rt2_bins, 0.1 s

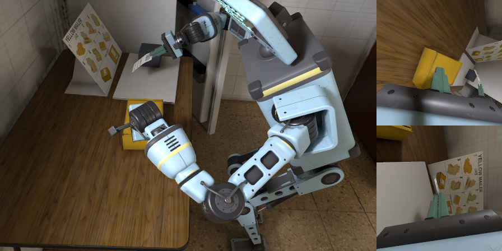R 573 -278 927, 86 7 -51, 51 1 86, 0. L 591 165 885, 28 -61 -74, 23 -71 67, 0. Base. Camera 447 940 1577, -4 -76 -65, -100 -2 8

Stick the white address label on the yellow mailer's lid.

0 126 148 127 127 125 130 255 128 128 128 128 128 128 255 128 128 128
